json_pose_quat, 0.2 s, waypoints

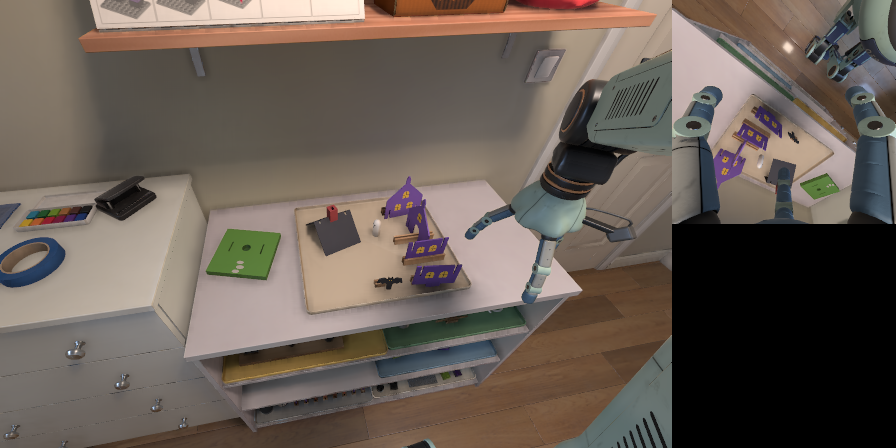R 261 -227 268, 0 0 -100, 0 100 0, 142, tips 0 -82 147, 71 41 147, -71 41 147. Base. Camera 53 183 676, 67 -24 -70, -34 -94 0
{"arm": {"position": [0.261, -0.227, 0.268], "rotation": [0.000, 0.000, 1.000, 0.000], "gripper": 0.142, "thumb": [0.000, -0.082, 0.147], "index": [0.071, 0.041, 0.147], "middle": [-0.071, 0.041, 0.147]}, "base": [0.000, 0.000, 0.000]}

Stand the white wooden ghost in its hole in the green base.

{"arm": {"position": [0.260, -0.227, 0.268]}, "base": [0.045, 0.060, -0.083]}
